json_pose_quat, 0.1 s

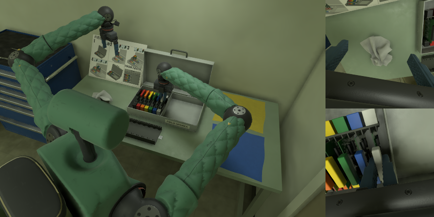R 695 283 940, 0 0 -100, 41 -91 0, 11. L 605 651 1160, 0 0 -100, 0 -100 0, 110. Base. Camera -92 -423 1835, 55 49 -68, 69 -72 3
{"right": {"position": [0.695, 0.283, 0.940], "rotation": [0.000, -0.978, -0.207, 0.000], "gripper": 0.011}, "left": {"position": [0.605, 0.651, 1.160], "rotation": [0.000, 1.000, 0.000, -0.001], "gripper": 0.110}, "base": [0.000, 0.000, 0.000]}

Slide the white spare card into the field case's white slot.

{"right": {"position": [0.695, 0.282, 0.940], "rotation": [-0.001, -0.979, -0.206, 0.000], "gripper": 0.026}, "left": {"rotation": [0.000, 1.000, 0.000, 0.000]}}
